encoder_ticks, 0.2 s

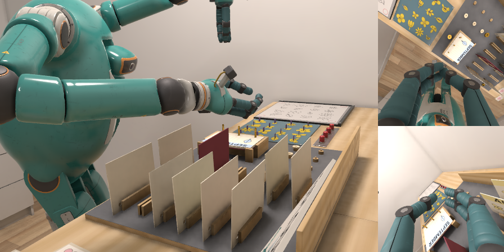R joints 0 75 -6 119 133 -6 63, 486 -302 209, 81 56 -14, 38 -70 -60, 14, tips 0 -16 146, 12 15 147, -12 15 146. L joints 113 31 -66 74 -77 104 -21, 468 -18 336, 0 0 -100, -1 -100 0, 0, tips 0 5 145, 12 -3 146, -12 -3 146. Torso joints 478. Base. Camera 312 -1148 375, 3 96 -26, 100 -4 -5
2048,2896,1984,3397,3562,1976,2764,14,0,-16,146,12,15,147,-12,15,146,3332,2399,1296,2888,1172,3228,1810,0,0,5,145,12,-3,146,-12,-3,146,478,0,0,2048

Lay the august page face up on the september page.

2051,2880,2062,3298,3542,1765,2674,13,0,-16,146,12,15,147,-12,15,146,3333,2399,1296,2888,1172,3228,1811,0,0,4,144,12,-2,146,-12,-2,146,478,0,0,2048
